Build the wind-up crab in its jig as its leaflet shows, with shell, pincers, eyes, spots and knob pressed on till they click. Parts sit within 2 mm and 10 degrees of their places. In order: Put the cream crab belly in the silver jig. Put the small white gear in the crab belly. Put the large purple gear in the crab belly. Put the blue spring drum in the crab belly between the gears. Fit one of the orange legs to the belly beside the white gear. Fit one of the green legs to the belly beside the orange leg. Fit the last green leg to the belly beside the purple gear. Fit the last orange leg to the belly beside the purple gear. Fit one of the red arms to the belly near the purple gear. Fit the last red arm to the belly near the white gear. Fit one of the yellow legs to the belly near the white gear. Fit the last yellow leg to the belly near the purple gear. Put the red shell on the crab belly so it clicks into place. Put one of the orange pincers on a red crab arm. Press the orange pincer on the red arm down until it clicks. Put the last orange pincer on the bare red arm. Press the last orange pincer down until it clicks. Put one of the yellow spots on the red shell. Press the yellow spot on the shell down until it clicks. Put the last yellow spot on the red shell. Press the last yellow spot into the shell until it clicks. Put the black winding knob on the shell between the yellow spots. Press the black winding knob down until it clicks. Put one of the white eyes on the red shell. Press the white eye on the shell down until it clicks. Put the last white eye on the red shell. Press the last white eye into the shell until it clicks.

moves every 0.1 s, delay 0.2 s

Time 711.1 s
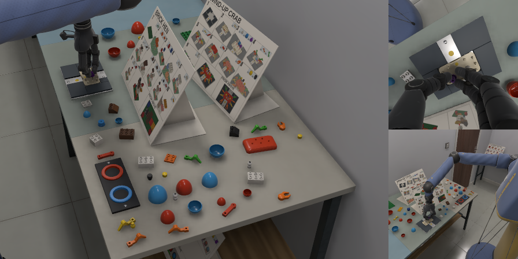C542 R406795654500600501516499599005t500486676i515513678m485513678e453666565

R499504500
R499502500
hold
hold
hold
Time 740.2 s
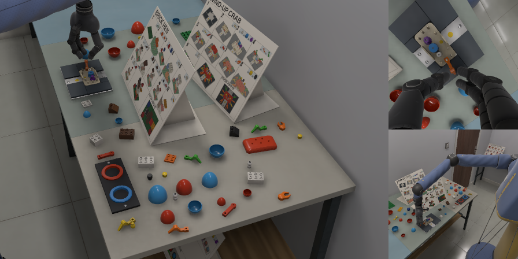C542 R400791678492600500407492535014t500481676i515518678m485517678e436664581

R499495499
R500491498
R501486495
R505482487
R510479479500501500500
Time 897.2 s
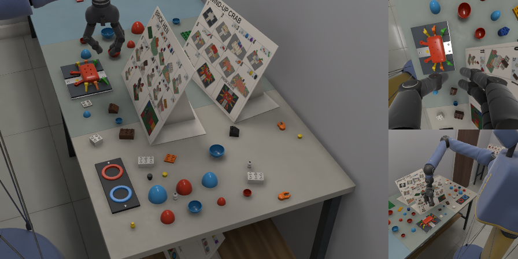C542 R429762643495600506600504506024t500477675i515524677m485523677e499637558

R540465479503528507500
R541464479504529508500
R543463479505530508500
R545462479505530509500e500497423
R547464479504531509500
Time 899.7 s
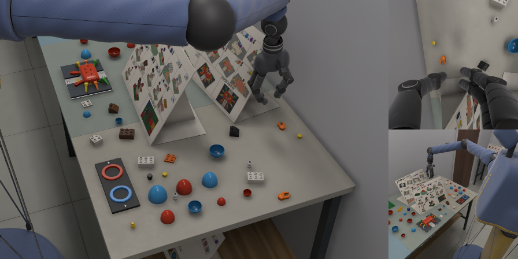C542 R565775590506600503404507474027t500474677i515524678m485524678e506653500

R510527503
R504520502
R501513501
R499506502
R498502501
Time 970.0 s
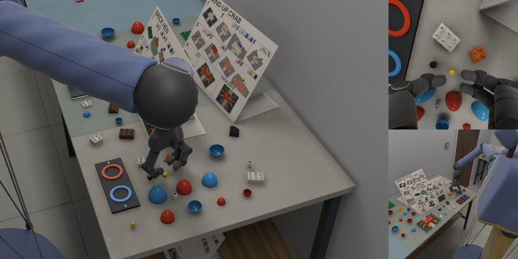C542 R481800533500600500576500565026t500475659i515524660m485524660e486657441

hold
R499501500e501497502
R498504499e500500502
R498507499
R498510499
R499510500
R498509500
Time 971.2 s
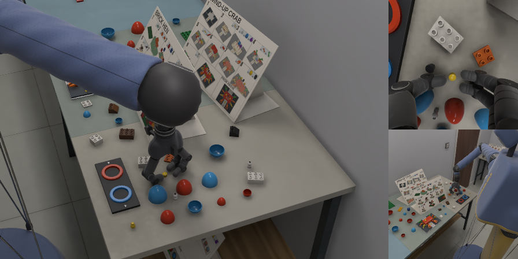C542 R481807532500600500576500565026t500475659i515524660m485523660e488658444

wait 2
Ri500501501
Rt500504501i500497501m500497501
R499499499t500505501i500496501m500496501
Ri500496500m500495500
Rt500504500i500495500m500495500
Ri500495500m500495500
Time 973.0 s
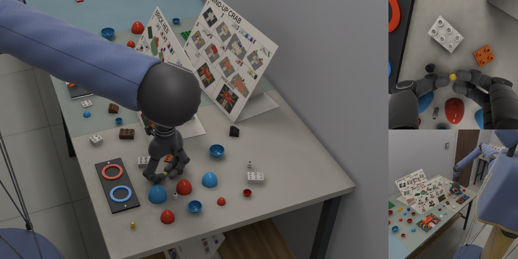C542 R481807532500600500576500565006t500483658i515514660m485510659e488658444

hold
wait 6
R499498500
hold
R498496500
R498494500
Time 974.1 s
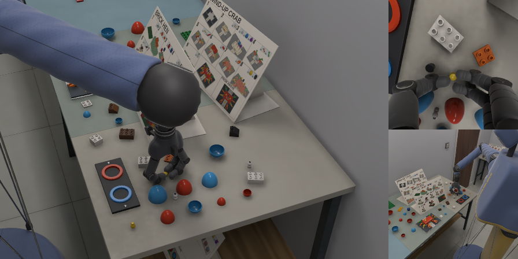C542 R481807532500600500576500565005t500484658i515514660m485509659e488658444

R499493500
R499491500
R498487501
R496484504500499500500
R492478508500496500500
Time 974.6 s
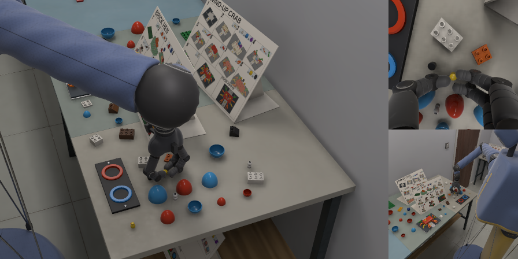C542 R481804532500600500576500565005t500484658i515514660m485509659e487658442

R488473512500492500500
R481468520499486500500
R475467529499480500500
R469470538499474500500
R465473543499470500500e525492549
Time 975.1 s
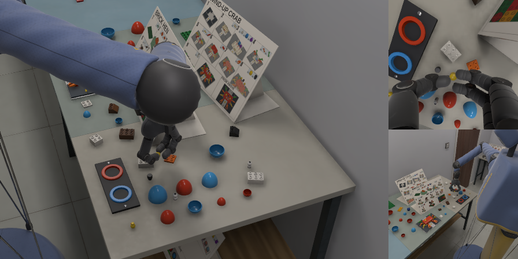C542 R474790540500600500564500577005t500484658i515514660m485509659e487656443

R464479547499468500500e527491560
R464483550499466500500e525494568
R465489550500467501500e521496570
R468494550500468501500e517497569
R470496550500468500500e512500570
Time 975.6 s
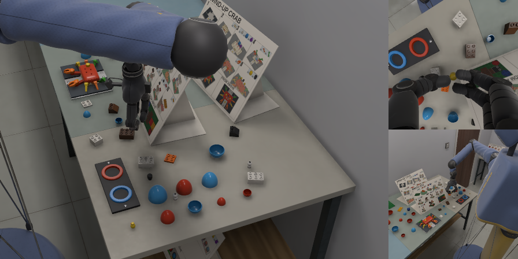C542 R456778565501600500509500600005t500484658i515514660m485509659e501652474

R471496552500468500500e508499571
R470498553500468501500e504501569
R469497556501467501500e499500568
R469497556501466500500e495500569
R469497556501466500500e491499567
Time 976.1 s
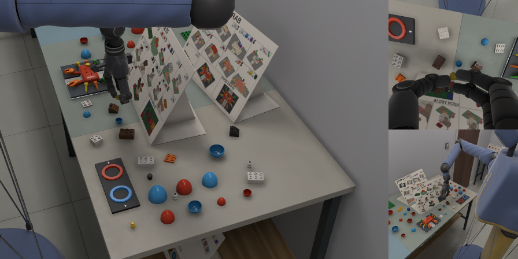C542 R440777595500600500448500585005t500484658i515514660m485509659e507651518

R467500555501466500500e487501566
R468502555501466500500e483503564
R469507553500469500500
R470512551500473500500e478508558
R472516547501478500500
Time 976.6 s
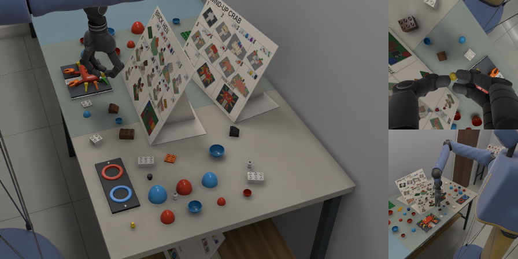C542 R423778626500600500406500535005t500484658i515514660m485509659e500650559

R475518542501485499500
R479520534501491499500
R484519526501495500500
R490516517
R494512509
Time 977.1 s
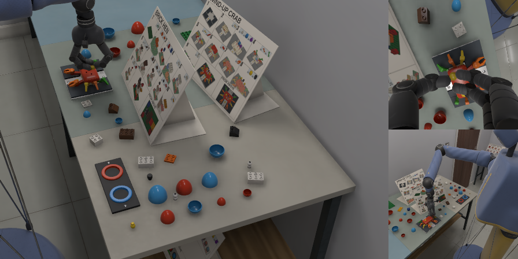C542 R409789651500600500400500503005t500484658i515514660m485509659e485659590

R496507504e498504503
R498504502
R499501501
hold
hold
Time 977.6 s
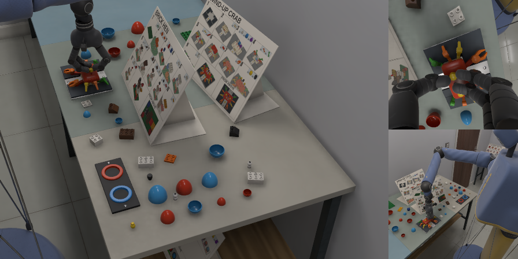C542 R407793654500600500400500503005t500484658i515514660m485509659e483661593

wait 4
R499501499
R499503499
R498504499501501500500
R498505500
R499504500
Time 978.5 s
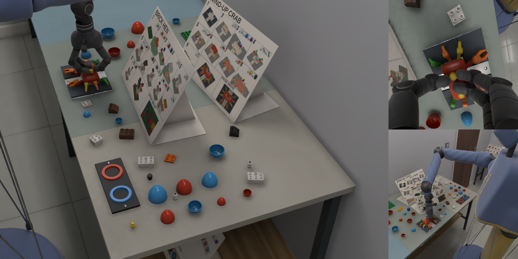C542 R407795654500600501400500503005t500484658i515514660m485509659e483662592

R499502500
hold
hold
R499501500
hold
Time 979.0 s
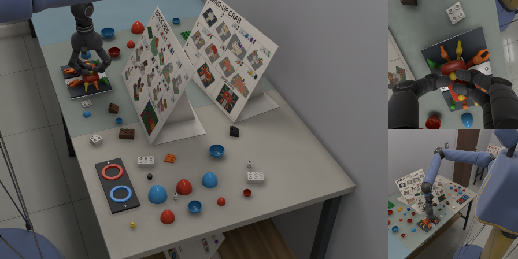C542 R407796654500600502400500504005t500484658i515514660m485509658e483663592

hold
Rt500501500
Ri500499500m500500501
Rt500499500i500501500m500501500
Rt500498500i500502500m500502500
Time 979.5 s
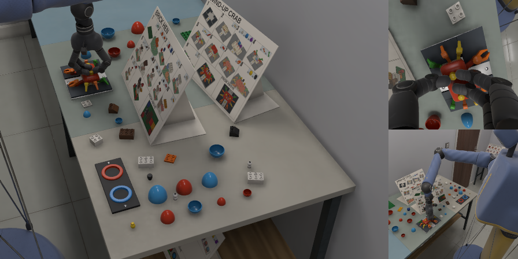C542 R407796654500600502400500504005t500483658i515513660m485508658e483664592

Rt500496500i500504500m500504501
Rt500495500i500505500m500505501
Rt500495500i500506500m500512503
Rt500498500m500515504
Rm500515504
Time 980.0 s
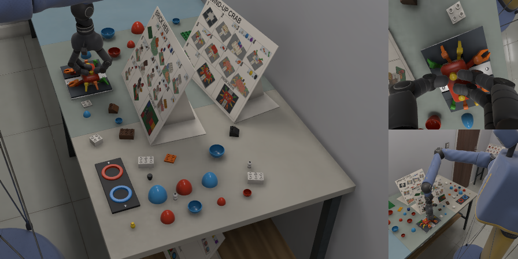C542 R407797654500600501400500504014t500478658i515518660m485511656e483664592

Rm500513504
R498499500m500503502
R498497500
R498495500
R499493500m500500501
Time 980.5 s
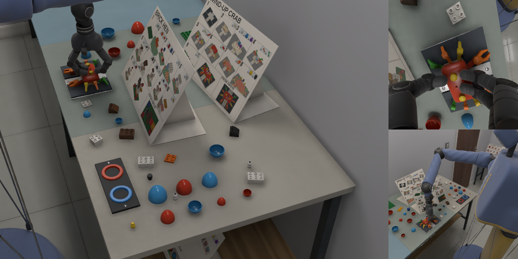C542 R407796653500600501400500504023t500477658i515521660m485524660e483664592

R499491500499500500500m500499500
R499492500m500498499
R498494500m500498499
Rm500498499
hold
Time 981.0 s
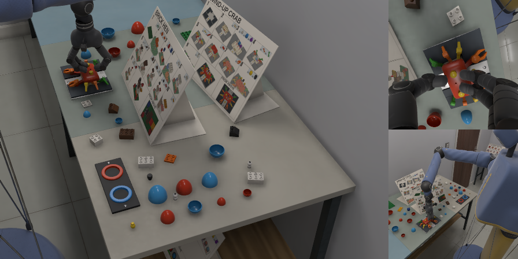C542 R407793653500600501400500504023t500477658i515521660m485523660e483662592

Rm500499500
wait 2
R502499501
R505499502
R509499503
R511499503
R508500502
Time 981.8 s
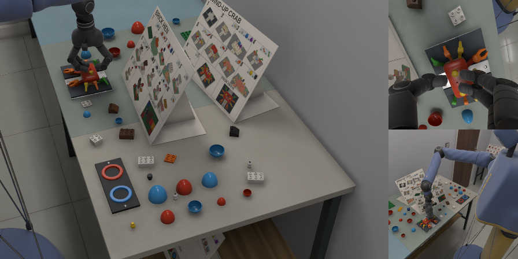C542 R408793654500600501400500504022t500477659i515521660m485522660e483661591

R503501501
R500501501
hold
R498503500
R497508500
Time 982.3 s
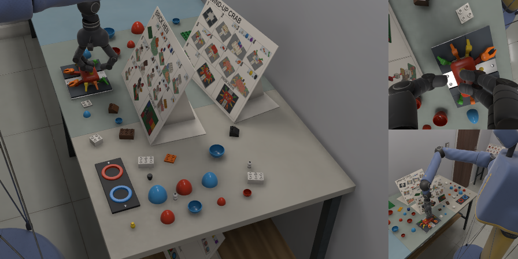C542 R412794655500600501400500504022t500477659i515521660m485522660e485661590

R497511500i500501502
R497513499i500503504
R498511499500500499500i500505507
Re497502504
hold
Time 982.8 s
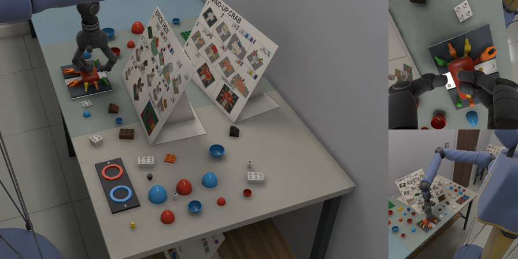C542 R411796655499600500400499504019t500477659i515517653m485521660e484663590

R501506499i500508510
R504491499i500509511m500502501
R505476499i500511512m500501501
R497475498i500507507
R487482496500500499500i500498498
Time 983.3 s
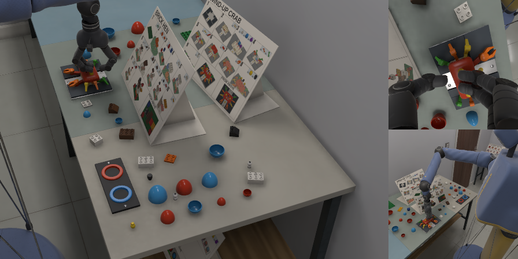C542 R412794655499600500400499504021t500477659i515520659m485521660e484661590

R483489496i500495495
R486491498
R492494499
hold
hold
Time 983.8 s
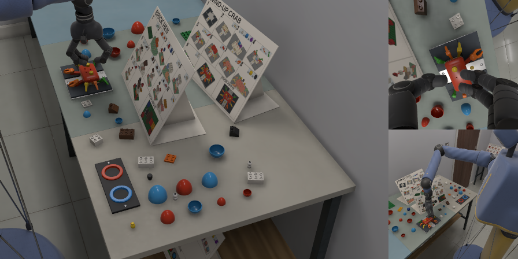C542 R407785654500600500400500504022t500477658i515522661m485522661e484656592

hold
hold
Rt500499501
Rt500492508i500507507m500508507
Rt500472519i500529518m500529518
Rt500453519i500546518m500546518
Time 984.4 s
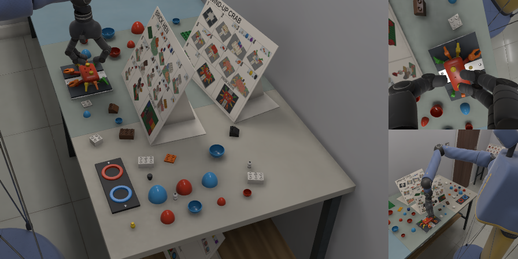C542 R407785654500600500400500504026t500475661i515524662m485524663e483656592

Rt500444508i500552509m500552509
Ri500535501
Rt500478496i500519498m500519498
Rt500492498i500511498m500511498
hold
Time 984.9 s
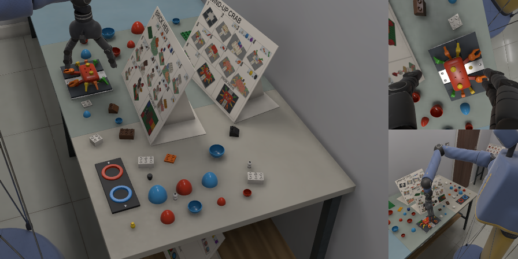C542 R407785654500600500400500504147t500413678i515582680m485582680e483656592

Rm500503499
Rt500505500i500496500m500496500
R499498499t500513500i500488500m500488500
R499496499t500512500i500488500m500488500
R499493498t500510499i500490499m500489499
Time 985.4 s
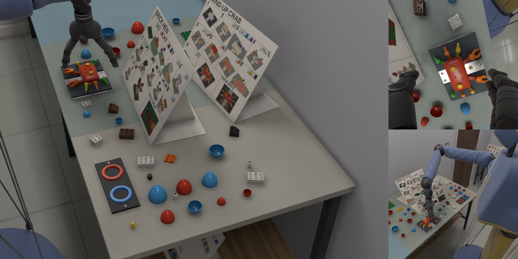C542 R407785654500600500400500504152t500412677i515587679m485587678e483656592

R500492495t500507500i500489500m500489500
R504491488t500506500i500489500m500489500
R508491480t500506500i500488500m500488500
R514493469t500506500i500489500m500489500
R519494459t500507500i500488500m500488500e522492461
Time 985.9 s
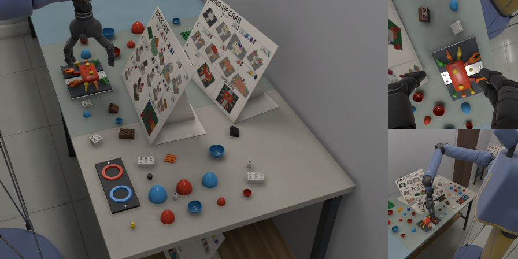C542 R409781650500600500400500504118t500427677i515568678m485567678e485654589

R522494452t500508500i500488500m500488500e524492453
R524494447500501500500t500509500i500488500m500488500e525495445
R527496442t500509500i500488500m500488500e525497437
R528497440t500509500i500488500m500488500e522497433
R528498441499501500500t500509500i500488500m500488500
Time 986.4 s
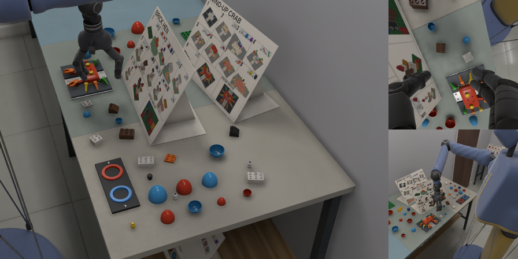C542 R421778624500600501400500505088t500439677i515550678m485549678e497650566

R528499441t500509500i500488500m500488500
R528500443t500511500i500488500m500488500e511501423
R527500446t500512500i500487500m500488500e506498425
R526499449t500512500i500489500m500489500e501499424
R525500450499501499500t500512500i500494500m500494500e496500424
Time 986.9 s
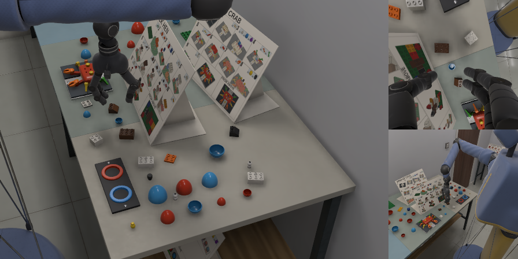C542 R438778591500600501400500505055t500454677i515531678m485531678e506649525

R524500451t500513500i500497500m500496500
R524501453499501500500t500513500
R524504452t500506498i500494498m500494498
R524507451t500503500i500499500m500500499e477506425
R524509450t500502500m500501500e472506427
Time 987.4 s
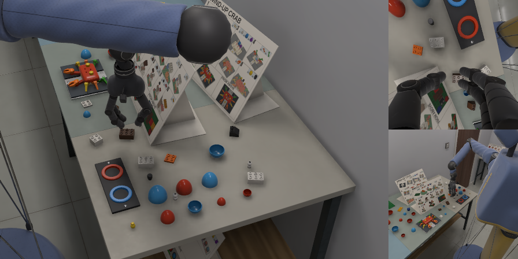C542 R452779563499600500400499507026t500474677i515523678m485522678e503649482

R522512452500501499500e469507432
R519516456
R515517463
R512516472
R508513481
